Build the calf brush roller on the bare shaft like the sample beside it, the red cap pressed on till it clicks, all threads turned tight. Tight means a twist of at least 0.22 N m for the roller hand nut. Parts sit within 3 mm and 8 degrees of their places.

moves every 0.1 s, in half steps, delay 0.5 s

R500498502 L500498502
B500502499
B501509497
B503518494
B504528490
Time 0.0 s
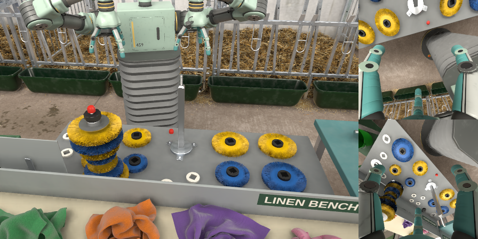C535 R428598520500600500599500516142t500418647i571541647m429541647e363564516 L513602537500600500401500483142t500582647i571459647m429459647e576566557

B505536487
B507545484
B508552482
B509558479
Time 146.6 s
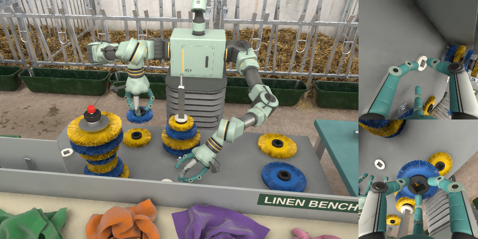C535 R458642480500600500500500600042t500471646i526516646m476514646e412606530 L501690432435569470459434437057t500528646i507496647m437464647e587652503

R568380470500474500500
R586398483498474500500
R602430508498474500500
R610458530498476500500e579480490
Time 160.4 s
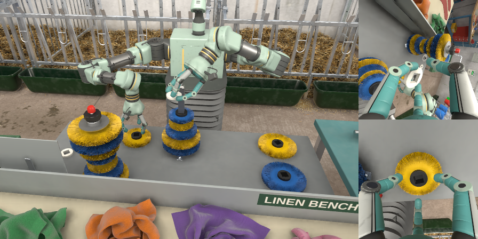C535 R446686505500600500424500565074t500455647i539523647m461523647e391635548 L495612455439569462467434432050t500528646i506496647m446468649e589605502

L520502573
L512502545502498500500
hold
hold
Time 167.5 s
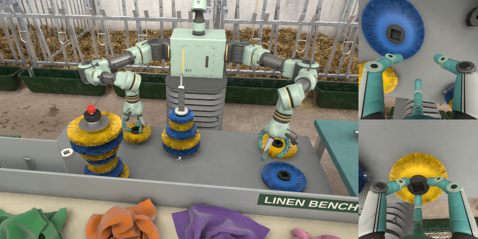C535 R446684505500600500424500565042t500471646i525515646m475514646e391636549 L584677450487599493441487420074t500545646i539478647m461477647e628621516

R530348493 L506500499500500498500
R532348493500506500500
R532350492
R534352492500506500500
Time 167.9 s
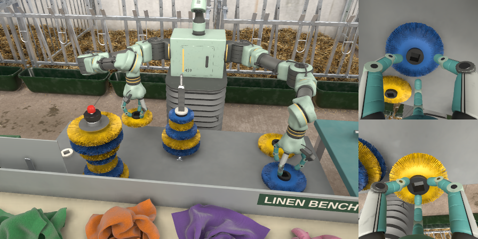C535 R450662504500600500426500567042t500471646i525515646m475514646e394624544 L598685442498600500438499421074t500545646i539478647m461477647e620622511

R538352491e562374505
R543354489500506500500e571370513
R551360487e585368515
R562370483500506500500i467478478m534482479e598380509
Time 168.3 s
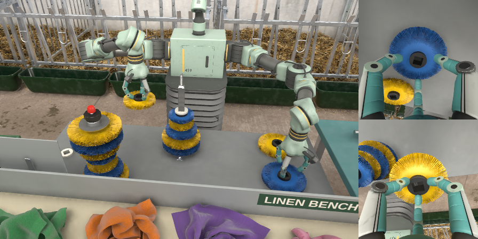C535 R454639503500600500428500569042t500471646i525515646m475514646e400607540 L599685441500600500438500421074t500545646i539478647m461477647e618622510

R580394476498506500500
R597422469498506500500
R610454465498506500500
R616480464
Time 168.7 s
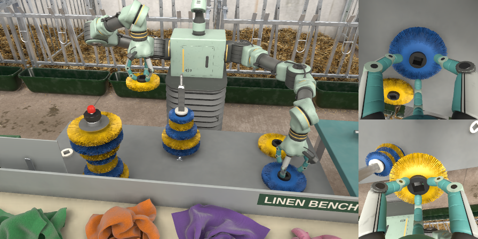C535 R460616501500600500430500571042t500471646i525515646m475514646e409588541 L599685441500600500438500421074t500545646i539478647m461477647e618622509

R616496464500504500500 L499498504
R612502465500504500500
R595504470
R575502479498504500500
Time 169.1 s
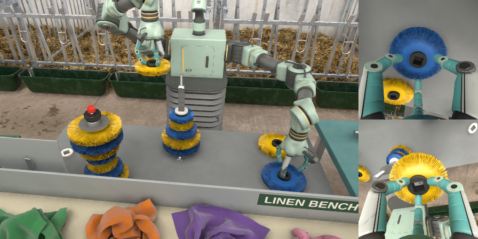C535 R473600497500600500432500573042t500471646i526515646m475515646e424571541 L599685441500600500438500421074t500545646i539478647m461477647e618622509

R545502488498502500500
hold
hold
hold
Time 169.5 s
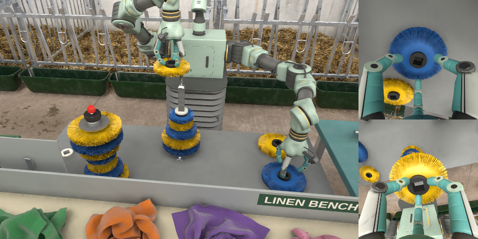C535 R491599490500600501434499575042t500471646i526515646m475515646e442569534 L599686441500600500438500421074t500545646i539478647m461477647e618622510

hold
hold
hold
hold
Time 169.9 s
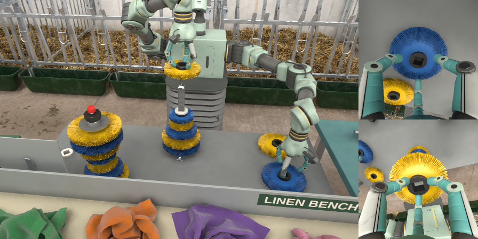C535 R499600488500600500435500576042t500471646i526515646m475515646e451569532 L600686441500600500438500421074t500545646i539478647m461477647e618622510

R495498505 L495496503
Rm533480479
hold
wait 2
R495514503498500498500
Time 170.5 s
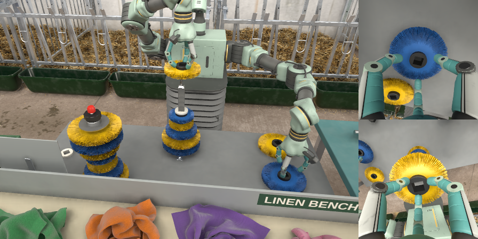C535 R499600488500600500435500576042t500471646i526515646m475515646e451569532 L600686441500600500438500421074t500545646i539478647m461477647e618622510

R495532503
R495560503
R495576503e464566461
R497578504e468568462
R499570504
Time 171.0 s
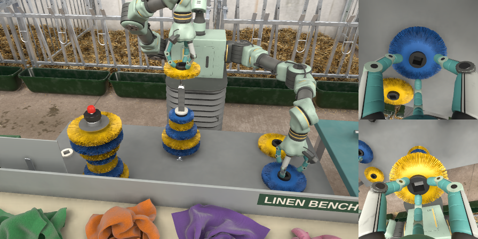C535 R499600488500600500435500576042t500471646i525515646m475514646e451569532 L599685441500600500438500421074t500545646i539478647m461477647e618622509

R499562504
R499556504
R505550505
R509544506
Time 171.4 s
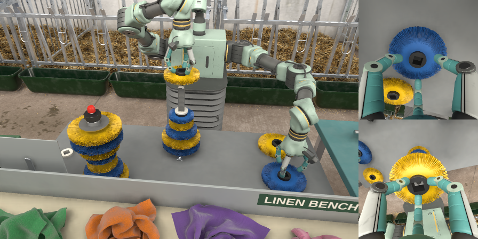C535 R498607488500600499435501576042t500471646i525515646m475514646e446574528 L599685441500600500438500421074t500545646i539478647m461477647e618622509

R509528506
R509516506
hold
hold
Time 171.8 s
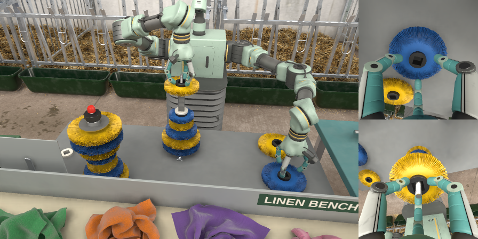C535 R498618488501600499435501576042t500471646i526515646m475514646e442583524 L599686441500600500438500421074t500545646i539478647m461477647e618622510

hold
Rt500486501i499500500m494503500
Rt500475502m484509502
Rt500471502m483510503
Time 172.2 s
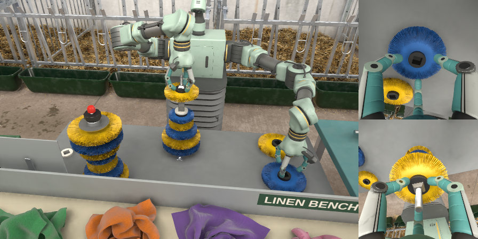C535 R499624488500600499435501576042t500471646i526515646m476515646e441587522 L599685441500600500438500421074t500545646i539478647m461477647e618622509

Rt500476499m482510502
Rt500493499i496497499m487508499
Rt500503499m491505497
Rt500506500m495503498
Rt500505500i495497499m498501499
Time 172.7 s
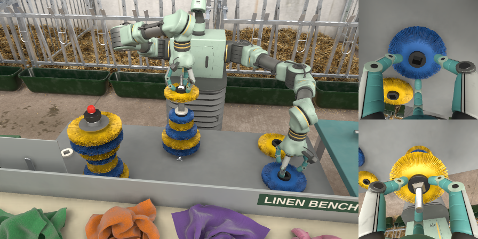C535 R499624488500600499435501576054t500461647i529517647m473517646e441587522 L599685441500600500438500421074t500545646i539478647m461477647e618622510

hold
hold
hold
R499496504501500494500
